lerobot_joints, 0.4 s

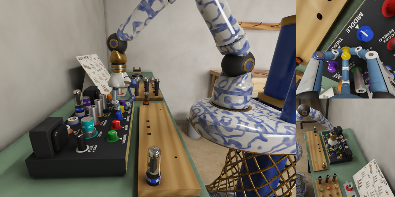R joints -13 32 -19 104 14 47 -23, 517 -17 80, -1 0 -100, 99 17 -1, 22, tips 0 -18 145, 18 8 145, -17 9 146. Torso joints 555. Base. Camera 435 577 318, -5 -95 -32, -100 5 1
{"j1.pos": -13.1, "j2.pos": 32.5, "j3.pos": -19.4, "j4.pos": 103.8, "j5.pos": 13.9, "j6.pos": 46.7, "j7.pos": -23.0, "grip.pos": 16, "thumb_x.pos": 0.0, "thumb_y.pos": -17.9, "thumb_z.pos": 145.2, "index_x.pos": 17.9, "index_y.pos": 8.2, "index_z.pos": 145.1, "middle_x.pos": -17.1, "middle_y.pos": 9.3, "middle_z.pos": 145.6, "t1.pos": 554.5, "forward.pos": 0.0, "left.pos": 0.0, "turn_left.pos": 0.0}

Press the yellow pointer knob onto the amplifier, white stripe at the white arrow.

{"j1.pos": -13.2, "j2.pos": 30.7, "j3.pos": -19.8, "j4.pos": 103.3, "j5.pos": 12.9, "j6.pos": 48.9, "j7.pos": -23.2, "grip.pos": 28, "thumb_x.pos": 0.0, "thumb_y.pos": -27.8, "thumb_z.pos": 145.8, "index_x.pos": 25.0, "index_y.pos": 14.7, "index_z.pos": 145.7, "middle_x.pos": -24.5, "middle_y.pos": 13.5, "middle_z.pos": 146.4, "t1.pos": 554.6, "forward.pos": 0.0, "left.pos": 0.0, "turn_left.pos": 0.0}
